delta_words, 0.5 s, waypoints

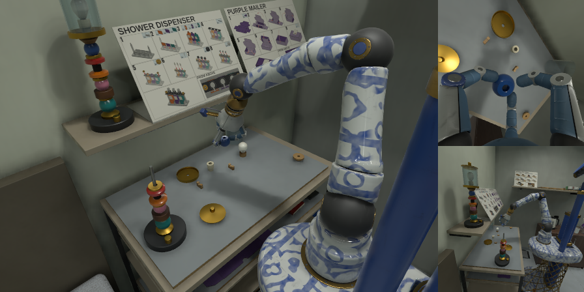R -9 512 849, -25 90 37, 56 -18 81, 35, tips 0 -32 133, 16 9 129, -22 14 132. Base. Camera 734, -3 54 84, 100 5 0

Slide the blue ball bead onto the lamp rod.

R left 113 up 73 near 155 tipnear 1 cw 2 close 15t500506497i500500499m505492496 B500500500
